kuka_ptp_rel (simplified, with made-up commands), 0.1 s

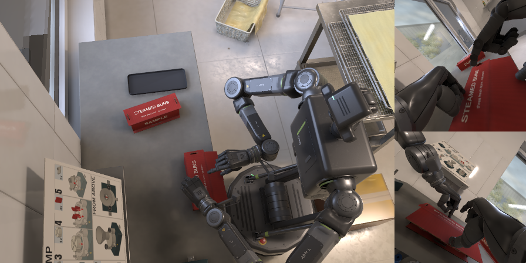R joints 48 26 -100 132 -45 -96 85, 366 4 94, 75 15 -64, 63 12 77, 48, tips 16 4 124, 15 90 126, 6 44 74, -10 40 66, -22 39 59. L joints 83 47 -108 108 10 -4 68, 472 31 72, 25 -45 -86, -43 74 -52, 0, tips 21 -43 81, 17 -46 124, 6 -43 74, -10 -40 67, -22 -39 60. Torso joints 333. Base. Camera 519 437 1443, -6 -41 -91, -100 9 3

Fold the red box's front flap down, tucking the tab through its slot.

R: PTP_REL {A1 -0.04, A2 0.28, A3 0.25, A4 -1.60, A5 0.16, A6 1.47, A7 1.17}
R: GRIP(48.7)
L: PTP_REL {A1 -0.15, A2 0.02, A3 0.07, A4 -0.02, A5 -0.06, A6 0.01, A7 -0.05}
